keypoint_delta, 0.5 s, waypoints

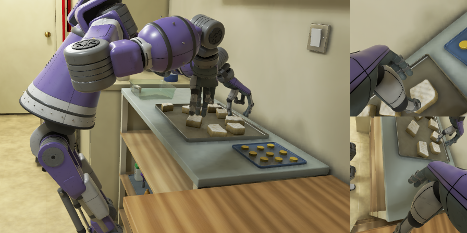R 78 263 932, -7 97 -25, 27 26 93, 96, tips 15 -12 123, 23 106 124, 6 106 125, -10 40 66. L 263 358 1292, 0 100 0, -97 0 -23, 49, tips 15 -15 124, 23 -79 126, 6 -79 125, -10 -41 66. Base. Camera 441, 2 29 96, 100 -7 0

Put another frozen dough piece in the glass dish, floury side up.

R500500500t500500500i499500500m500500500r500500500 L500548500486500497515500504t500508500i501493500m500493500r500500500 B500500500
